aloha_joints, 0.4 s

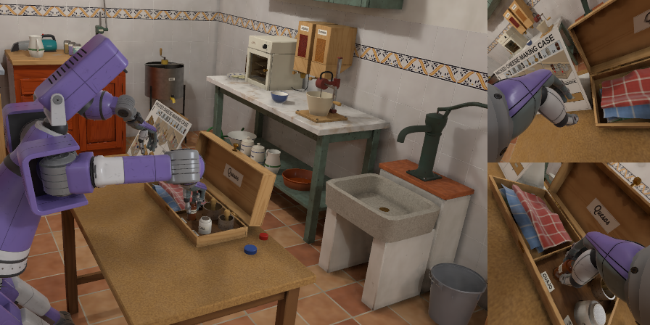R joints 124 23 -115 98 59 -42 60, 552 25 68, 0 0 -100, 83 56 0, 24, tips 15 26 124, 24 65 125, 6 65 126, -10 43 56. L joints 120 80 -90 112 59 -72 61, 515 393 173, 0 0 -100, -92 -40 0, 36, tips 15 -21 124, 21 -72 126, 4 -72 126, -12 -73 121. Torso joints 412. Base. Camera -151 -1452 877, 49 80 -35, 86 -50 8
[2.089, 1.390, -1.565, 1.956, 1.036, -1.255, 1.062, 0.38, 0.015, -0.021, 0.124, 0.021, -0.072, 0.126, 0.004, -0.072, 0.126, -0.012, -0.073, 0.121, 2.159, 0.405, -2.001, 1.702, 1.024, -0.733, 1.039, 0.25, 0.015, 0.026, 0.124, 0.024, 0.065, 0.125, 0.006, 0.065, 0.126, -0.010, 0.043, 0.056, 0.412, 0.000, 0.000, 0.000]

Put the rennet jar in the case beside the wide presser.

[2.088, 1.390, -1.565, 1.956, 1.036, -1.255, 1.062, 0.37, 0.015, -0.021, 0.124, 0.021, -0.072, 0.126, 0.004, -0.073, 0.126, -0.013, -0.072, 0.122, 2.135, 0.399, -2.003, 1.689, 0.997, -0.726, 1.047, 0.09, 0.016, 0.047, 0.118, 0.022, 0.056, 0.122, 0.006, 0.053, 0.122, -0.010, 0.043, 0.056, 0.412, 0.000, 0.000, 0.000]
